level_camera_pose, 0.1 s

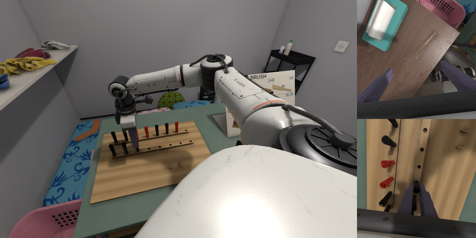R -185 474 440, 0 100 0, 25 0 -97, 16. L -566 265 -161, 0 100 0, 57 0 82, 128. Base. Head -55 38. Camera 1309, 0 62 79, 100 0 0
R454618360500600500525500403016 L359566210500600500557500582128 B500500500 E500500

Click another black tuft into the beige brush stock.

R454616360500600500525500403012
